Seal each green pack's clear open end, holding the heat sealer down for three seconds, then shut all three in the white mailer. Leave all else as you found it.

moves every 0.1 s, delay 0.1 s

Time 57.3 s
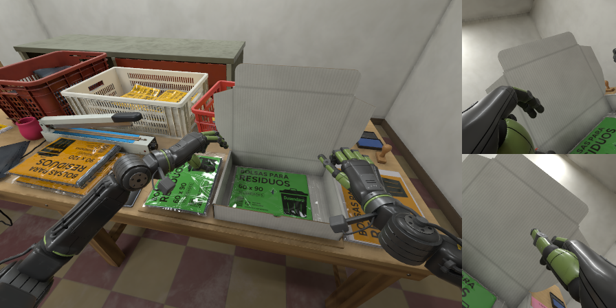C540 R568600342499573568496432573000t564596580i523580605m505584611r486578606l469568591e630578243 L490594355563568539462570439058t515490624i524417626m506417625r490460566l479461560e402611274 E510540

R446504501497491500500e479514536 L484492494497478487500
R447504501497492500500e478513535 L484492493497478488500
R447504501497492500500e474513535 L484496491498479490500
R446504502497492500500e471512535 L484504487500481493500
R447504502497492500500e470509533 L483514482504485497500e524513452
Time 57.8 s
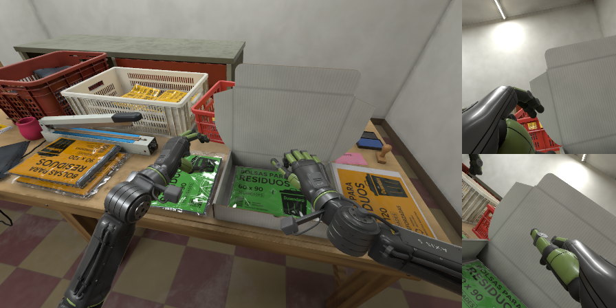C540 R538603343489577562484437576000t564596580i523580605m505584611r486578606l469568591e618586263 L482590352557555561506571430058t515490624i524417626m506417625r490460566l479461560e425630257 E510540

R447504501497492500500e468508531 L481524475508489503500e503504438
R446504501497491499500e466507529 L479533469510492507500e498497428
R446504501497491499500e465505528 L479537467511493509500e503491426
R446505503497492500500e462504526 L479540467512494510500
R449507505497493500500e462503523 L480540467512494510500
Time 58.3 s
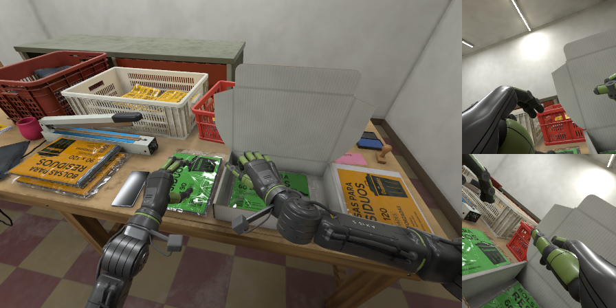C540 R509607343481581555471442576000t564596580i523580605m505584611r486578606l469568591e600590280 L471603339540547578515581443058t515490624i524417626m506417625r490460566l479461560e431632223 E510540

R453510510496493499500e463501520 L480539467512494509500
R456516517495494498500e462500518 L480539467512494510500
R459521523494495498500e461498516 L481538468512495510500e518484469
R462524526494495497500e460496514 L482536470511495509500e508488480
R463525528494496497500e458495512 L483533473510495508500e498492488
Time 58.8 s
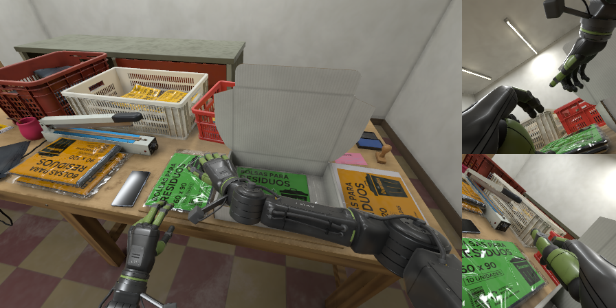C540 R483614350477586545460449577000t564596580i523580605m505584611r486578606l469568591e579590291 L459624322523534591503593464058t515490624i524417626m506417625r490460566l479461560e442622196 E510540

R465525528494497497500e457495510 L487524481508496505500e492496495
R469522525495497498500e459494507 L492514489505498503500e490498500
R479515518497497499500 L497505496e494499501
R488509511498498499500 Le498500501
R497503505
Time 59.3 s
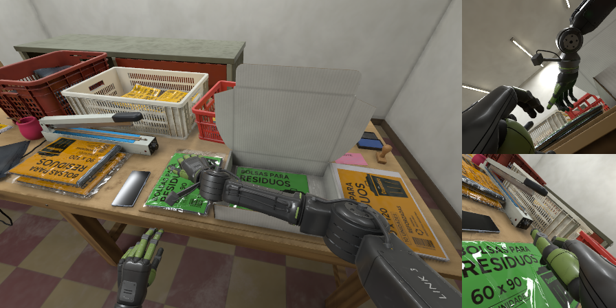C540 R465627363479592534452460578000t564596580i523580605m505584611r486578606l469568591e558587296 L453636312515524596497597476058t515490624i524417626m506417625r490460566l479461560e440619193 E510540

R500500502
R501499500
hold
hold
hold
R502500500 L502499500
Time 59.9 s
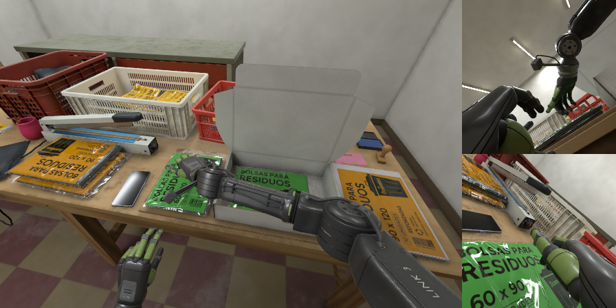C540 R463628364479592534452461578000t564596580i523580605m505584611r486578606l469568591e555586296 L452635312515525596497597476058t515490624i524417626m506417625r490460566l479461560e440619193 E510540

R503500500 L503499501
hold
R501499500
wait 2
R501500500 L500500501
R501503500 L501501504501500500500e495503505
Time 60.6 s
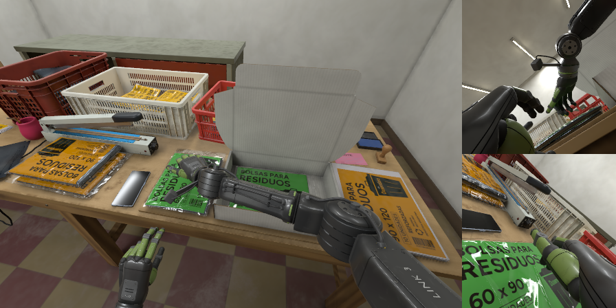C540 R464628364479592534452460578000t564596580i523580605m505584611r486578606l469568591e555586296 L453635313515525596497597476058t515490624i524417626m506417625r490460566l479461560e440619193 E510540

R501507500499500499500 L502502509502499500500e492506510
R501511500498499499500 L502503513502499500500e490509515
R501514501498499499500 L502504517503500500500e490510519
R502516501498499499500 L502505519503500500500e490511522
R501515501498498498500 L503505518503500500500e490510522
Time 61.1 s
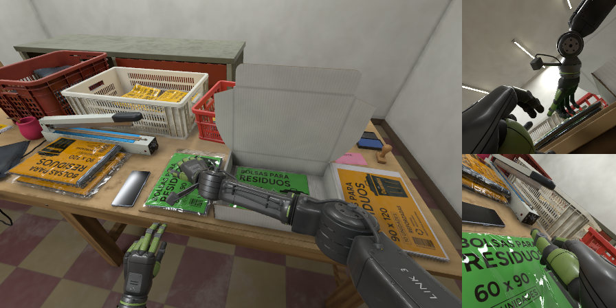C540 R464633365480593532451463579000t564596580i523580605m505584611r486578606l469568591e554587295 L453637318514521597497598479058t515490624i524417626m506417625r490460566l479461560e436623200 E510540

R502514501498499498500 L502504516503500500500e490509520
R502509501498499499500 L502503512e491506515
R501507500 L501502507e493503510
L501500503e496501505
R501502499
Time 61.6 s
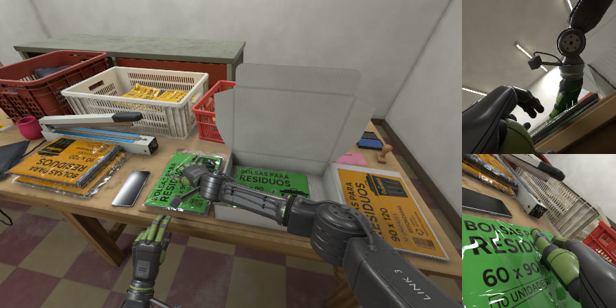C540 R464639365482594528448466579000t564596580i523580605m505584611r486579606l469568591e552588295 L454639326514518597497598483058t515490624i524417626m506417625r490460566l479461560e431627209 E510540

Rr501500500
hold
hold
R501501497499500500500 Lt500495500i500505500m500505500
R501501494r500499501 L501499500501500500500e495499502
R500501489 Lt500495500i500505500m500505500e492499503
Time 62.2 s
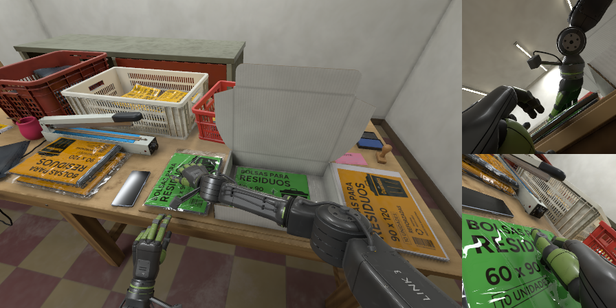C540 R464640364482594528448466578000t564596580i523580605m505584611r487579605l469568591e552588295 L454639326514518597497598483054t515488624i524419626m506419626r490460566l479461560e431627209 E510540

R499501484 Lt500496500i500505500m500505500
R498501479499501500500 L501498500t500496500i500506500m500505500
R498501476r499498500 Lt500496500i500506500m500505500
R497501475499500500500m500498500 L501498500t500496500i500506500m500505500
R497502475r500498499 L501497500t500496500i500506500m500505500
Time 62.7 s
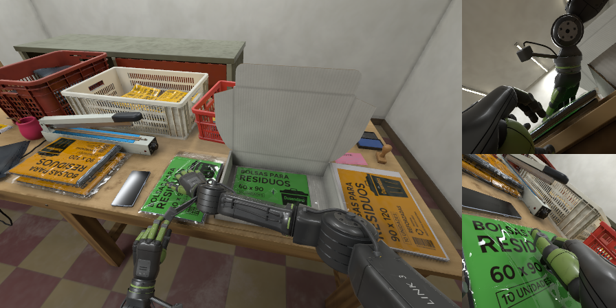C540 R463640355482594528448467579000t564596580i523581605m505585611r487579606l469568591e555592293 L454639327514517598497599483040t515482624i524427626m506426626r490460566l479461560e429627210 E510540

R497501475e504505497 L501496500t500496500i500506500m500506500
R497501476m501498500 L500496499t500496500i500506500m500506500
R497501480 L500496499t500496500i500506500m500506500
R498501485 L501496500t500496500i500506500m500506500
R500501491 L501496500t500496500i500506500m500506500
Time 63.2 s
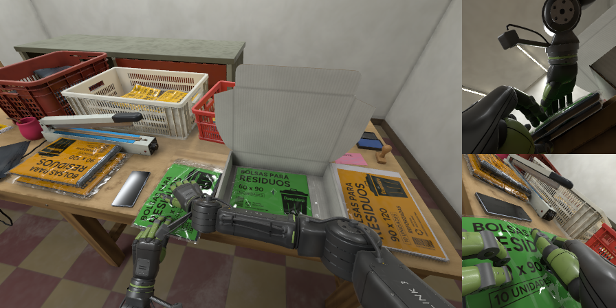C540 R461640344482594528448467579000t564596580i523581605m505584611r487578605l469568591e558595292 L454638327514517598497599483025t515476624i524436626m506435626r490460566l479461560e429627210 E510540

R501500496 L501496500t500495500i500507500m500506500
R502495498 L501496501t500495500i500507500m500506500
R504490499 L501496501t500494500i500507500m500506500
R505485500 L501496501t500493499i499508499m500507499
R506483500m499500500r500501500 L501497501t500492499i499508498m500507499
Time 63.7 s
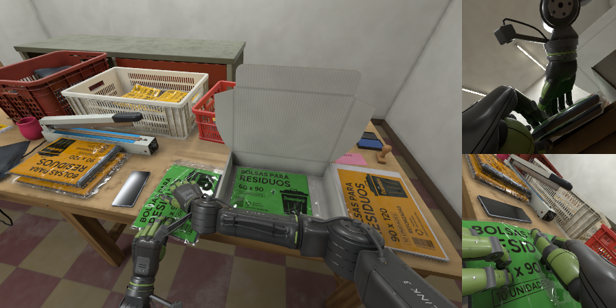C540 R462638343482595527448468579000t564596580i523581605m505583611r487577605l469568591e559595292 L454636327514517598497599483015t515473625i525444627m506443626r490460566l479461560e429627209 E510540

R504486500 L501497501t500497499i499508498m500507499
R503491501 L501497501m500507499
Rm500501500 L500497500t500496499i499504499
L500498500t501490498m499504497r500500499l500500499
L501499500t500496500i499503499m499505499r500499500l501500500
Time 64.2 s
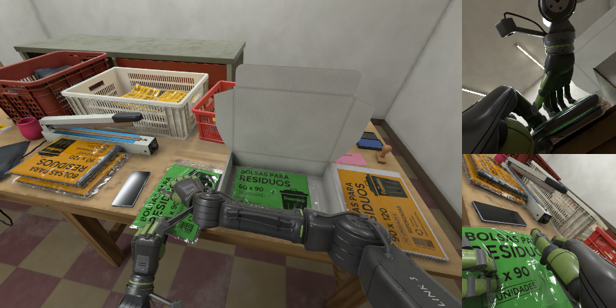C540 R464633343482595527448468579000t564596580i523580605m505584611r487578605l469568591e561593293 L454635327514517598497599483010t515474625i524450626m507449627r490460566l479461560e429627210 E510540

Lt501492499i499504499m499505498
R501499499 L501499500t501488497i498506498m499507497r500500498l500500498
Lt500492499i499503499m500503498r500501500l500501500
Lt501489498i499504499m500504498r500500499l500500499
R501499500 Lt501485497i498506498m500506497r500500497l500499498
Lt501484495i498507497m499508496r500500497l501500497
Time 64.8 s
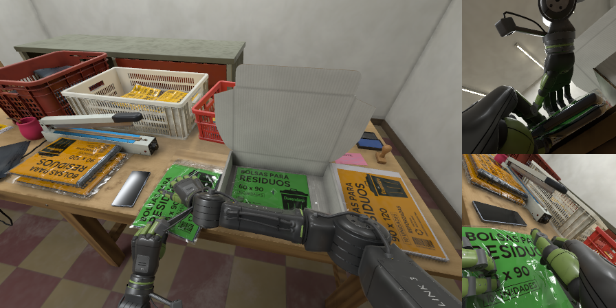C540 R464633343482595527448468579000t564596580i523580605m505584611r487578605l469568591e561593293 L454635328514517598497599483005t515471625i524451625m507450626r490460565l479461559e429627210 E510540

R505494499501501501500e505497502 L501494501499500500500t501484496r500500497l501500497
R511488498503502502500 L502486504498500500500i498507497r500500497l501499498
R521478496506503503500 L503475507497500501500l500499498
R530469495509505505500 L504465510495500501500m499507497r500500497l500500498
R536465495510506506500 L504459513494500501500r500499497l500500498
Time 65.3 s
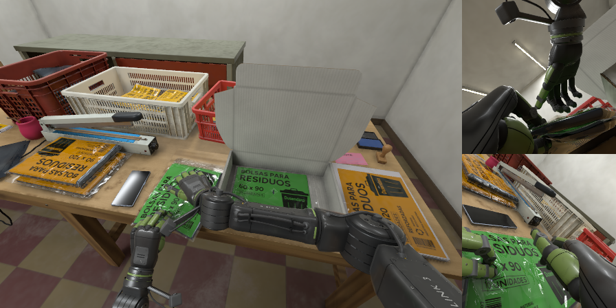C540 R470625342480592534452461579000t564596580i523580605m505584611r487578605l469568591e566592293 L455628330514521597497598479002t514471625i524455624m506453625r490460560l479460554e429626209 E510540

R539465496510506506500e536497492 L505456516494500501500l500499498
R544469498508506504500e539493491 L505454522494500501500t502483496l500499498
R547474501506505503500e540492488 L505455527494500501500r499499498
R549478503505504502500e541491485 L505455530494500501500l500499499
R551479504504504501500e542488483 L506454532493500500500t502482495r500499499l500499499
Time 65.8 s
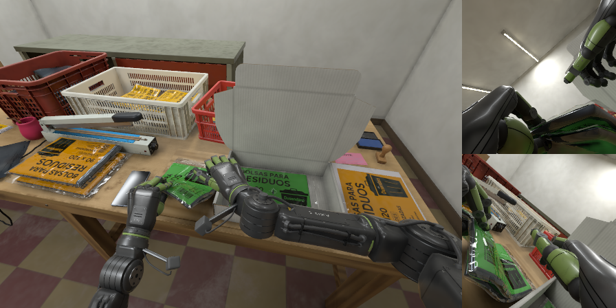C540 R493609343477583550465445576000t564596580i523580605m505584611r487578605l469568591e587590288 L457605342514533593495594467001t514471625i523456624m506454625r490459557l478459552e435631216 E510540

R551480503503503501500e541486480 L506454530493500501500r500498499
R551480503503503501500e540485477 L505453527494500501500e517505565
R551480503503504501500e538485474 L504449523493500501500e500497570
R550480503503504501500e535484472 L504446518493500501500e484488574
R550479503504503501500e534483470 L506447518494500501500e476479576
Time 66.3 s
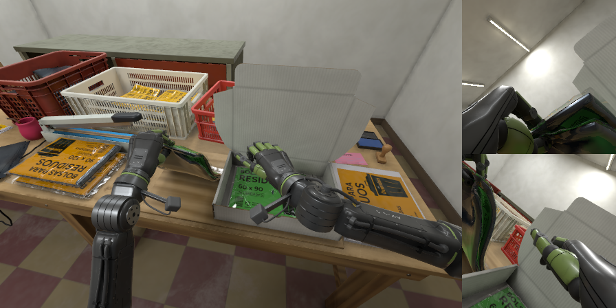C541 R520599345478580556471440574000t564596580i523580605m505584611r487578605l469568591e609583276 L459580358514546588493589455001t514471625i523456623m506454625r490457556l478458551e443635250 E510540

R551480503504503501500e531483468 L510450521494500501500e486472575
R549481503503504501500e527483468 L515453524495500500500e503466569
R549481503503504501500 L521454526495501500500e503460563
R540484502502503501500 L523458526496501501500e504458555
R530488501502502501500 L521461525497501501500
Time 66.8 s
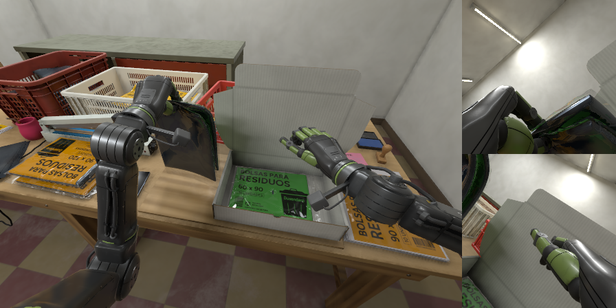C541 R547588348481576563477434572000t564596580i523580605m505584611r487578605l469568591e625574258 L467556371513556582491583445001t514471625i523456623m506454625r490457556l478458551e438619288 E510540

R517492500 L516469520497501500500
L511477512498501500500
R500498499 L505487505
hold
hold
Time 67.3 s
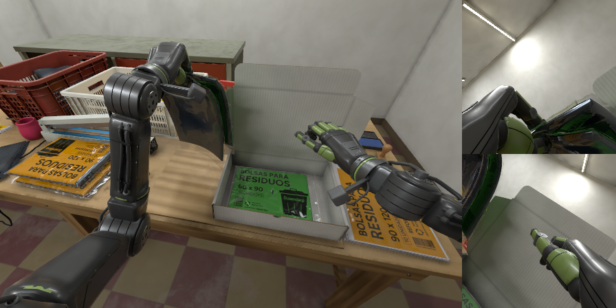C541 R554586348481575564479433571000t564596580i523580605m505584611r487578605l469568591e628571252 L474545379513560579490580441001t514471625i523456623m506454625r490457556l478458551e443604303 E510540

hold
hold
hold
R498499498 L498497498
hold
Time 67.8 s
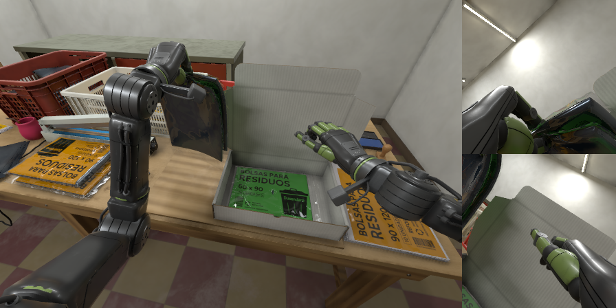C541 R554586348481575564479433571000t564596580i523580605m505584611r487578605l469568591e629571252 L474545379514559579490581442000t514471625i523456623m506454625r490457556l478458551e443604303 E510540

hold
hold
hold
hold
hold
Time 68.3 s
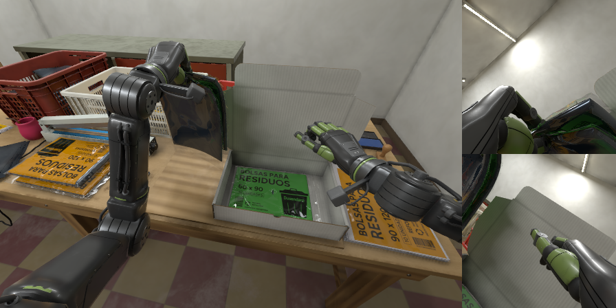C541 R553586348481575564479433571000t564596580i523580605m505584611r487578605l469568591e629571252 L473544379514559579490581442000t513471625i523456623m506454625r490457556l478458551e443604303 E510540

hold
hold
hold
hold
hold
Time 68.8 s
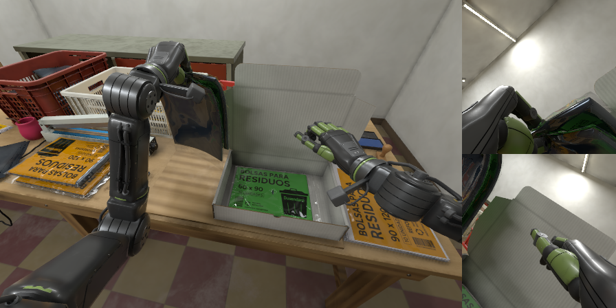C541 R553586348481575564479433571000t564596580i523580605m505584611r487578605l469568591e629571252 L473544379514559579490581442000t513470625i523456623m506454625r490457556l478458551e443604303 E510540

hold
hold
hold
hold
hold
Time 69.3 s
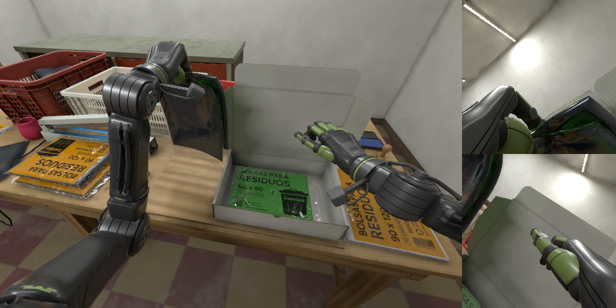C541 R553586348481575564479433571000t564596580i523580605m505584611r487578605l469568591e629571252 L473544379514559579490581442000t513470625i523456623m506454625r490457556l478458551e443604303 E510540

hold
hold
hold
hold
hold
hold
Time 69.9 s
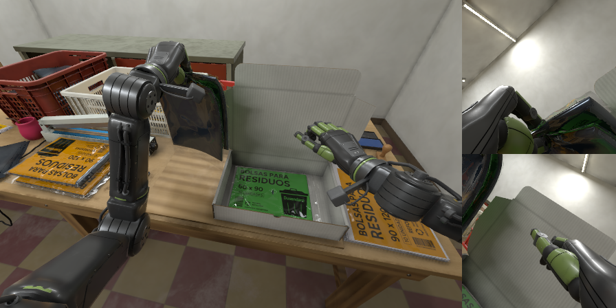C541 R553586348481575564479433571000t564596580i523580605m505584611r487578605l469568591e629571252 L473544379514559579490581442000t513470625i523456623m506454625r490457556l478458551e443604303 E510540

hold
hold
hold
hold
hold
hold
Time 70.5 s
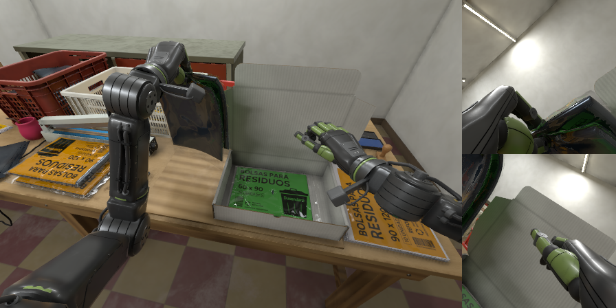C541 R553586348481575564479433571000t564596580i523580605m505584611r487578605l469568591e629571252 L473544379514559579490581442000t513470625i523456623m506454625r490457556l478458551e443604303 E510540

hold
hold
hold
hold
hold
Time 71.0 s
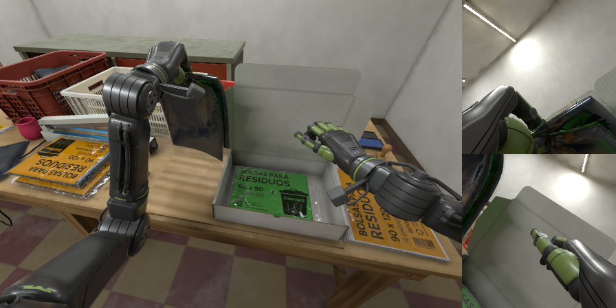C541 R553586348481575564479433571000t564596580i523580605m505584611r487578605l469568591e629571252 L473544379514559579490581442000t513470625i523456623m506454625r490457556l478458551e443604303 E510540

hold
hold
hold
hold
hold
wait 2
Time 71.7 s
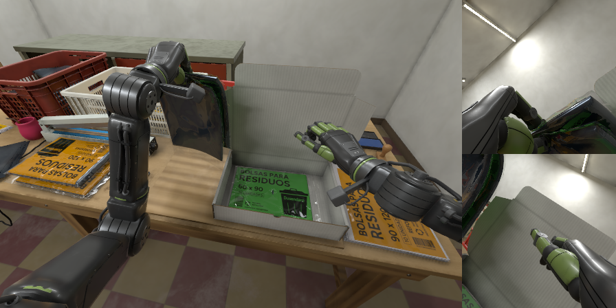C541 R553586348481575564479433571000t564596580i523580605m505584611r487578605l469568591e629571252 L473544379514559579490581442000t514470625i523456623m506454625r490457556l478458551e443604303 E510540

hold
hold
hold
hold
hold
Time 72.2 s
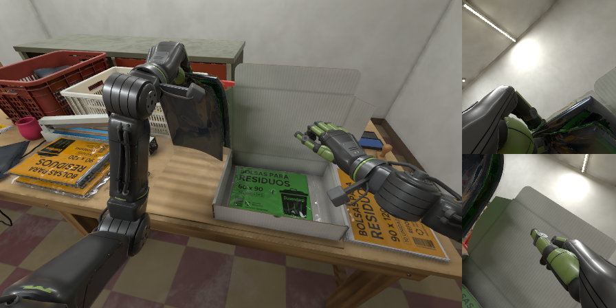C541 R553586348481575564479433571000t564596580i523580605m505584611r487578605l469568591e629571252 L473544379514559579490581442000t514470625i523456623m506454625r490457556l478458551e443604303 E510540

hold
hold
hold
hold
hold
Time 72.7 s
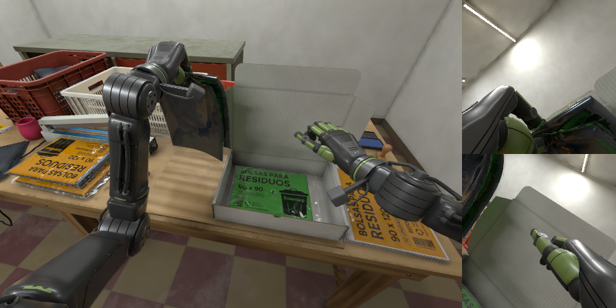C541 R553586348481575564479433571000t564596580i523580605m505584611r487578605l469568591e629571252 L473544379514559579490581442000t513469625i523456623m506454625r490457556l478458551e443604303 E510540

hold
hold
hold
hold
hold
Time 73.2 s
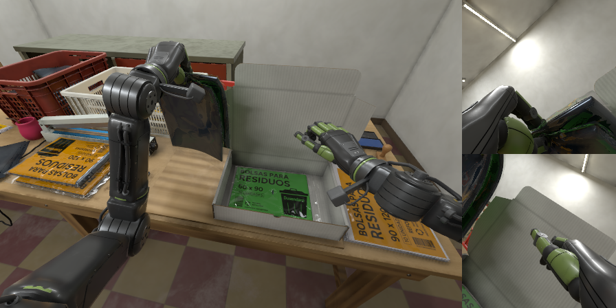C541 R553586348481575564479433571000t564596580i523580605m505584611r487578605l469568591e629571252 L473544379514559579490581442000t513469625i523456623m506454625r490457556l478458551e443604303 E510540

hold
hold
hold
hold
hold
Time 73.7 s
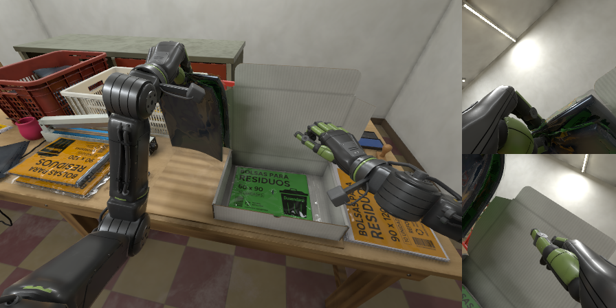C541 R553586348481575564479433571000t564596580i523580605m505584611r487578605l469568591e629571252 L473544379514559579490581442000t513469625i523456623m506454625r490457556l478458551e443604303 E510540

hold
hold
hold
hold
hold
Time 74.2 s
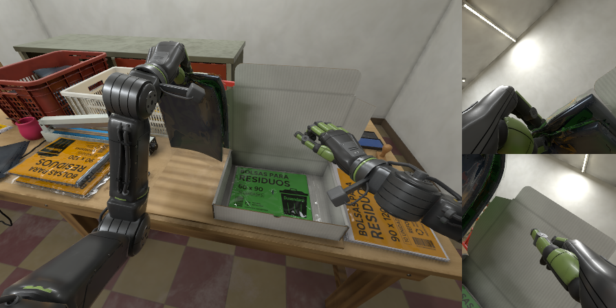C541 R553586348481575564479433571000t564596580i523580605m505584611r487578605l469568591e629571252 L473544379514559579490581442000t514469625i523456623m506454625r490457556l478458551e443604303 E510540

hold
hold
hold
hold
hold
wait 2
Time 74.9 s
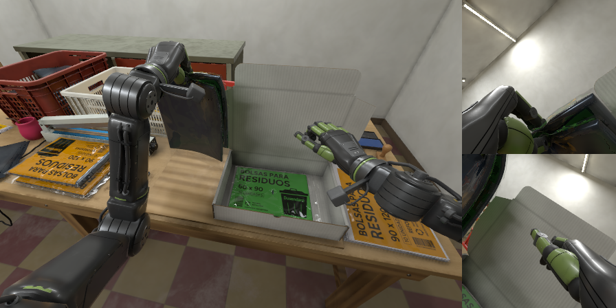C541 R553586348481575564479433571000t564596580i523580605m505584611r487578605l469568591e629571252 L473544379514559579490581442000t514469625i523456624m506454625r490457556l478458551e443604303 E510540

hold
hold
hold
hold
hold
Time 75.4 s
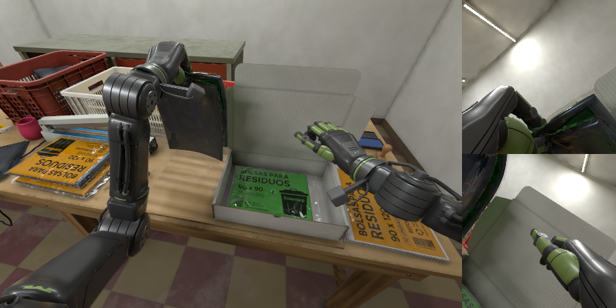C541 R553586348481575564479433571000t564596580i523580605m505584611r487578605l469568591e629571252 L473544379514559579490581442000t514469625i523456624m506454625r490457556l478458551e443604303 E510540

hold
hold
hold
hold
hold
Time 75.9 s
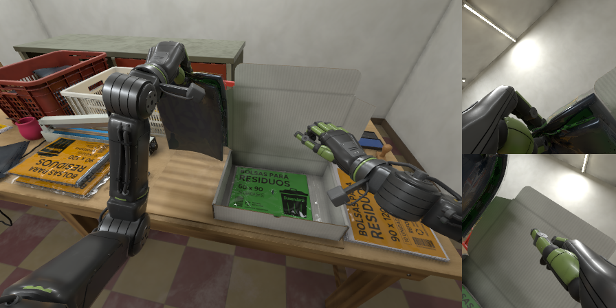C541 R553586348481575564479433571000t564596580i523580605m505584611r487578605l469568591e629571252 L473544379514559579490581442000t514469625i523456624m506454625r490457556l478458551e443604303 E510540

hold
hold
L493500501
L486503505501499500500
L476508511501497500500
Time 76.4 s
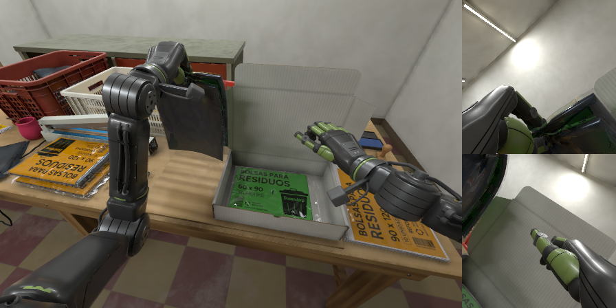C541 R553586348481575564479433571000t564596580i523580605m505584611r487578605l469568591e628571252 L472545379514559579490581442000t514469625i524455624m506454625r490457556l478458551e442604303 E510540

L470512517500496500500
L470516524501497500500
L476519528502498500500
L484524531
L492526530
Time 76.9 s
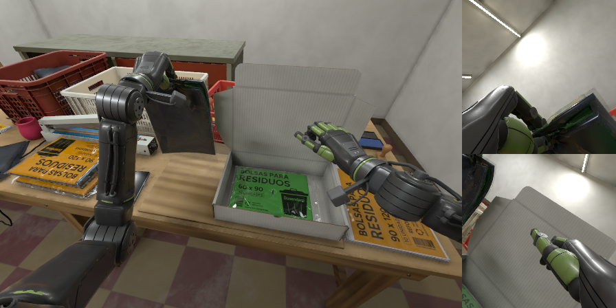C541 R553586348481575564479433571000t564596580i523580605m505584611r487578605l469568591e629571252 L459553391510558581493581442000t514469625i524455624m506454625r490457556l478458551e436607300 E510540

L498529523501500500500
L500530514
L499528500
L497525486502500500500
L495522471503500499500
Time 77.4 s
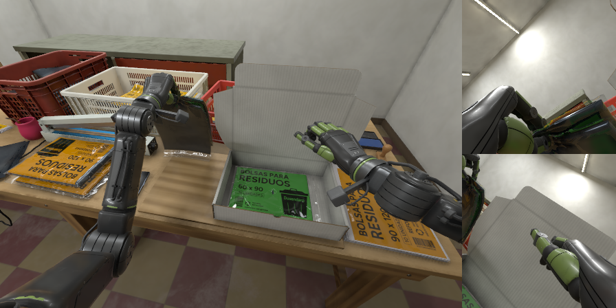C541 R553586348481575564479433572000t564596580i523580605m505584611r487578605l469568591e629571252 L456569401509558581493582443000t514469625i524455624m506454626r490457556l478458551e435612294 E510540

L494520462503500499500
L493518457503499500500
L493520456503499500500
L493522457503500499500
L493525458504500500500
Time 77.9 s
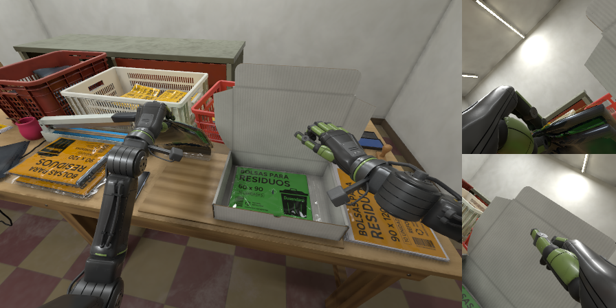C540 R553586348481575564479433571000t564596580i523580605m505584611r487578605l469568591e629571252 L454581382509553585494585448000t514468625i524455624m506453626r490457556l478458551e432626274 E510540

L494528459504500500500
L494529462504500500500
L494531464504500499500
L495532466504500499500
L496534469504500500500
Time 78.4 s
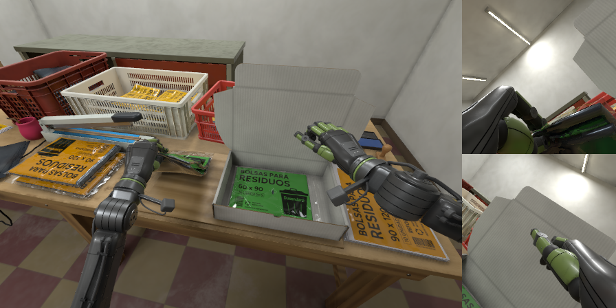C540 R553586348481575564479433571000t564596580i523580605m505584611r487578605l469568591e629571253 L451596361510546588495589454000t514468625i524455624m506454626r490457556l478458551e430634244 E510540

L496534472504500500500
L496534474504500500500
L496533477504500500500
L497531480504500499500
L498529482504500499500
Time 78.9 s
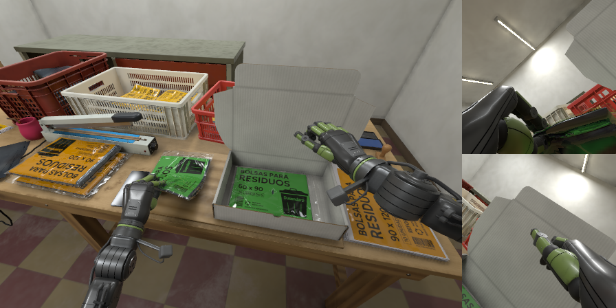C540 R553586348481575564479433571000t564596580i523580605m505584611r487578605l469568591e629571253 L449615346510539591495592461000t514468625i524455624m506454626r490457556l478458551e432631220 E510540

L498526485503501500500
L498521488502501500500
R499499500 L499514492
L499508495501500500500
L499504498
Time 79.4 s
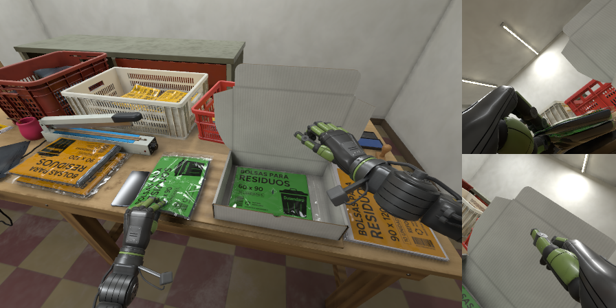C540 R553586348481575564479433571000t564596580i523580605m505584611r487578605l469568591e629571253 L448627339511534593496594466000t514468625i524455624m506454625r490457556l478458551e434629212 E510540

hold
L500499500
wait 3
L500500500
L500500501
hold
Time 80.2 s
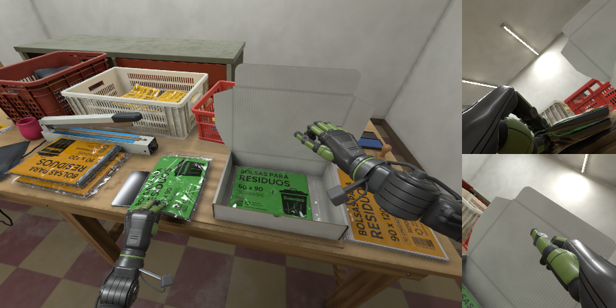C540 R553586349481575564479433571000t564596580i523580605m505584611r487578605l469568591e628571253 L448629338511534593496594466000t514468625i524455624m506454625r490457556l478458551e434629212 E510540

hold
hold
hold
hold
hold
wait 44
